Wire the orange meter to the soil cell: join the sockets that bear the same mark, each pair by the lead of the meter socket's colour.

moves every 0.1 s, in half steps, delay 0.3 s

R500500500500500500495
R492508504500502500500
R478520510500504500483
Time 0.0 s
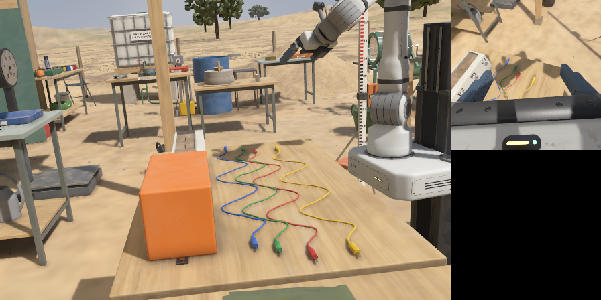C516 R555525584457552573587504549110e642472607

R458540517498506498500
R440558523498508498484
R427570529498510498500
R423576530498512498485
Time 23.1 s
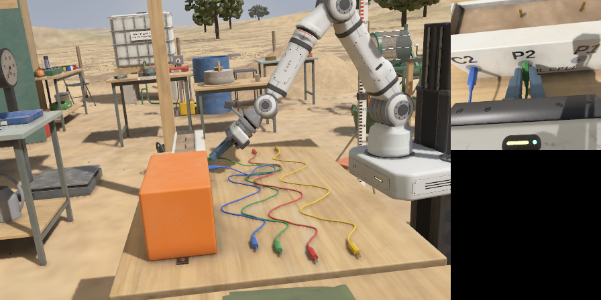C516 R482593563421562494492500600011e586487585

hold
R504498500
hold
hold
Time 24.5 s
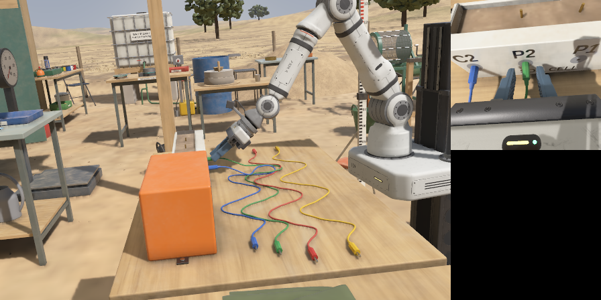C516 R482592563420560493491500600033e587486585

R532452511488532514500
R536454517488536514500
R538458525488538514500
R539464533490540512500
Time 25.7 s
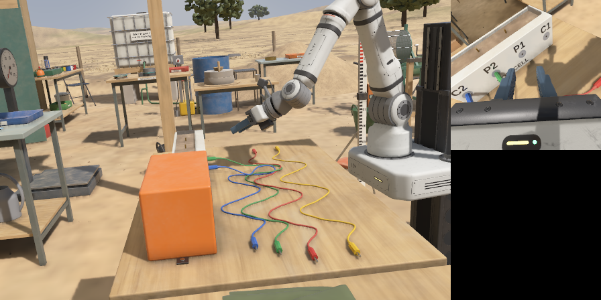C516 R504576579423549541554517582033e605478584

R533526535500542490500
R531528531502542490500
R529528531502540490500
R525526531500540490500
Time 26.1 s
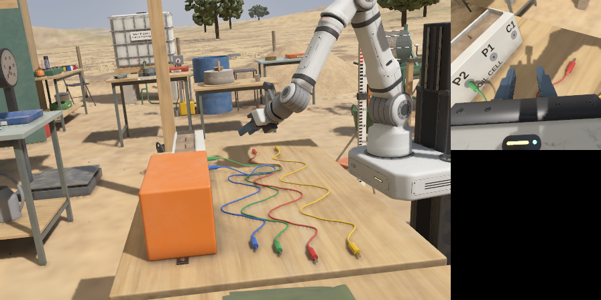C516 R512581586441553560576513563033e600480581

R523524532498540490500
R521522530498542488500
R517520528498540490500
R513520526498536490500
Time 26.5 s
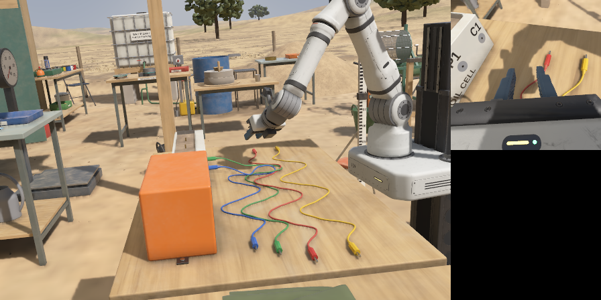C516 R517587592464557574592507540033e593484578

R510516522498528492500
R506512518498520496500
R504506512498512498500
R502502508
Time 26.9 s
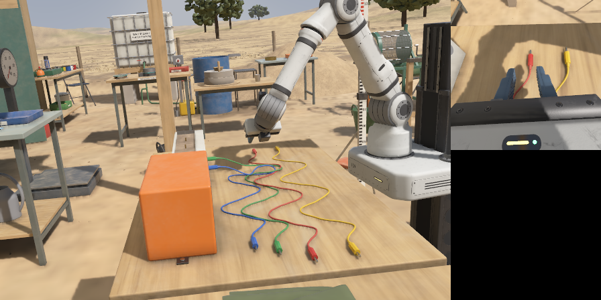C516 R520591598487560579599501516033e586488578

R500500502
hold
hold
R498514518
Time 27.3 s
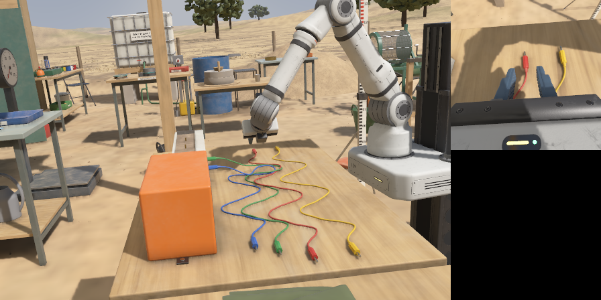C516 R520592599492561579599500510033e584489579

R495530536
R493544546500498500500
R493546544
R495542536
R497532528
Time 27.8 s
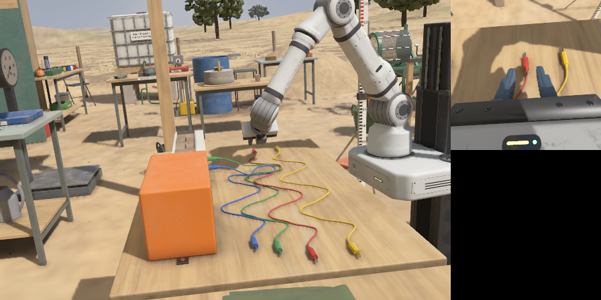C516 R520596604492561579599500511033e581491580

R498522514
R500516506
hold
hold
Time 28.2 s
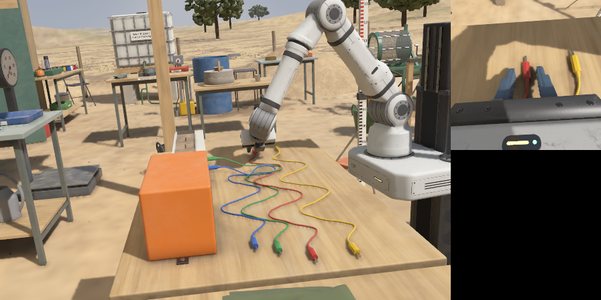C516 R519603611491560579599500511033e577494582

hold
R500506500500500498467
hold
hold
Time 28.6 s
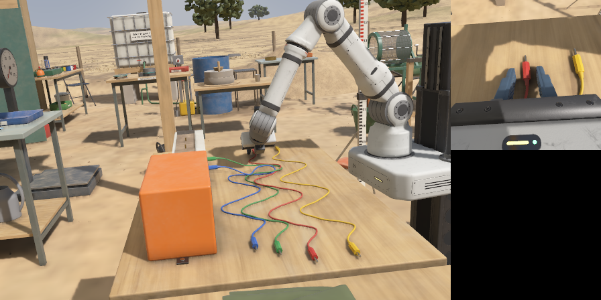C516 R519604611490560579599500512033e576494581

R506506502498500498500
R506506502
hold
R504498502
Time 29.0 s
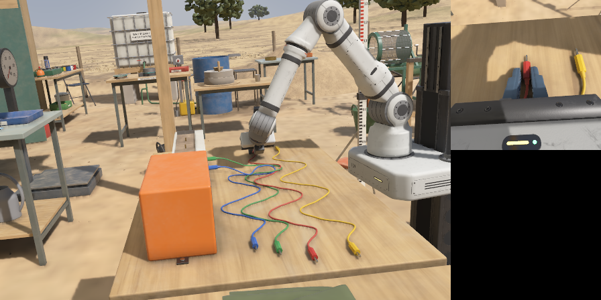C516 R518604611490560580599501512012e576494581

R504482502496500498500
R502472500490494496500
R498470496482486492500
R498476494474478489500
R496478494472474489500
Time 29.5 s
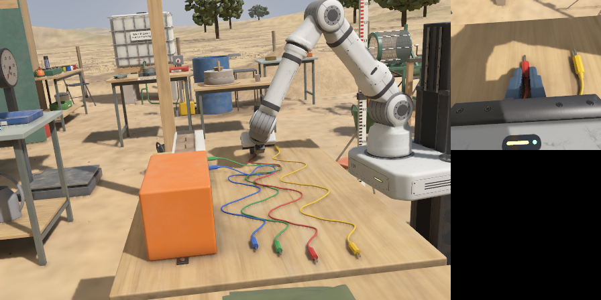C516 R518603611490561578599500512012e579492583

R496476494472472491500
R494478494474470493500
R494478494476470496500
R494476496478468498500
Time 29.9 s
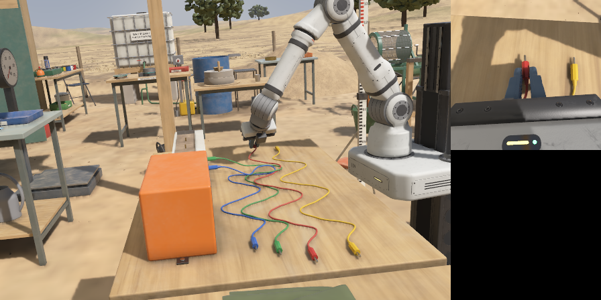C516 R518598610484574565596496528012e589484589

R490474496480466502500
R488474498480464504500
R486474498484464506500
R482474500486464508500
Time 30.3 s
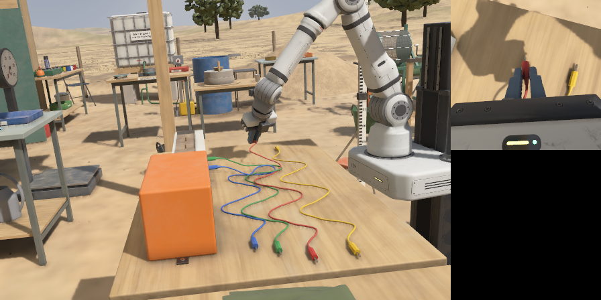C516 R517593609474584548588500548012e599479594

R478478502490464510500
R474484503492464512500
R468490503496462512500
R466496503498462512500
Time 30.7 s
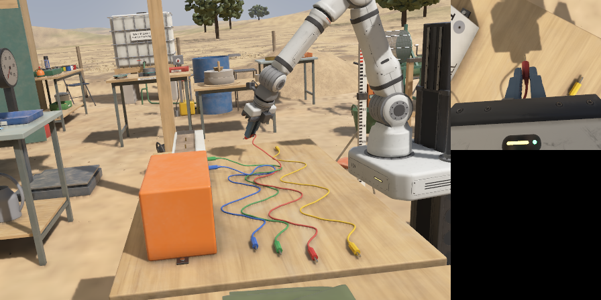C516 R513588609461587530573510568012e607476599

R466504503500462512500
R468508503502464514500
R468510503506464516500
R470512499508464516500
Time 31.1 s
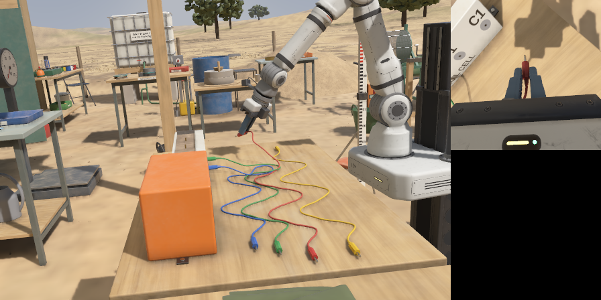C516 R507586609448584516552517584012e607476601

R470512497508464516500
R470512497512468518500
R468510499514470520500
R468510499518470522500
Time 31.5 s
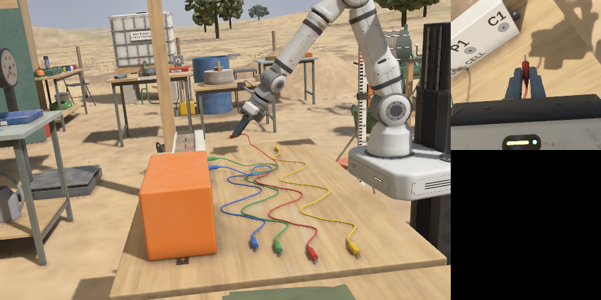C516 R501589610437578504527517595012e603477603

R470510499518472522500
R476508498516476520500
R478506498514482516500
R482508498510486510500
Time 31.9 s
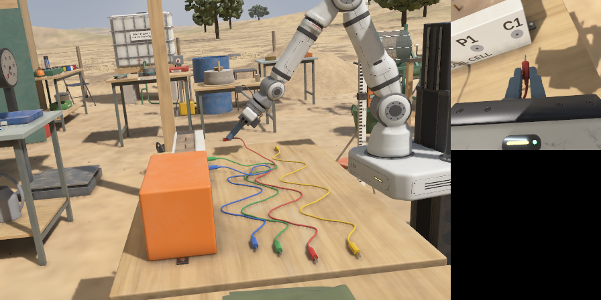C516 R494591609427568497504510599012e596480605

R486506498506492506500
hold
R500500500502500502500
hold
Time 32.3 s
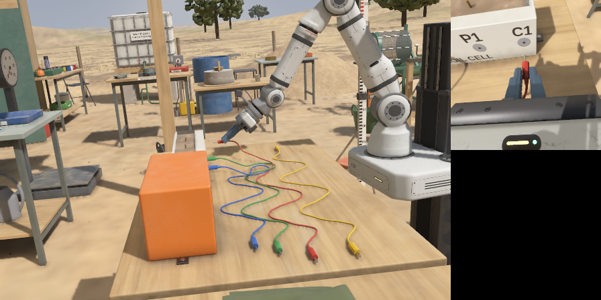C516 R490593609421561493492501600012e592482606

hold
R500498500
R498498500
R482502500
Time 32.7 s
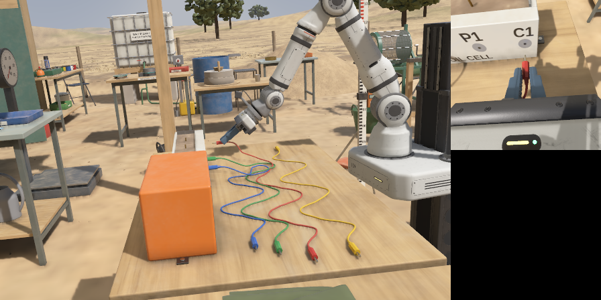C516 R490593609421560493492500600012e591482606

R468504499
R464504499
R472500499
R478498500
